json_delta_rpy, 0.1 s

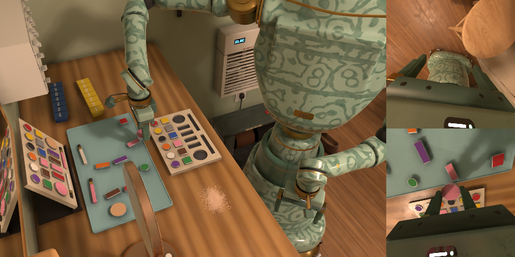R 348 -456 862, 0 0 -100, -71 -70 0, 43. L 346 59 686, 0 0 -100, 0 -100 0, 110. Base. Camera 1029 -32 1651, -67 -25 -70, -36 93 1

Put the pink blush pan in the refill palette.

{"right": {"position": {"x": -2.0, "y": 21.9, "z": -0.6}, "grip": 0.38}}
